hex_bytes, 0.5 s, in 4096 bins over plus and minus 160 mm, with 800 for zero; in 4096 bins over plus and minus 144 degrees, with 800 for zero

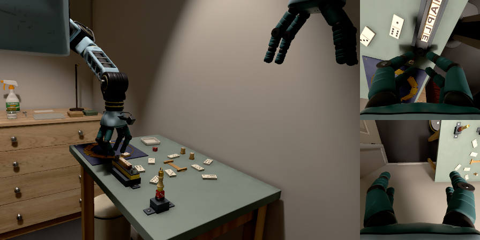R 228 -39 461, 0 100 0, -59 0 81, 112, tips 19 -66 131, 19 66 131, -19 66 131, -19 -66 131. L -203 270 787, 0 100 0, -61 0 -80, 23, tips 18 20 131, 19 -19 131, -19 -19 131, -19 19 131. Base. Camera 343, 1 20 98, 100 -6 0

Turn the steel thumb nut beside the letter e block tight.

8008008008008008000008008008008008008008008008008008008008848D38057FE7FF48CCBA800800800800800800800800800800800800800800800
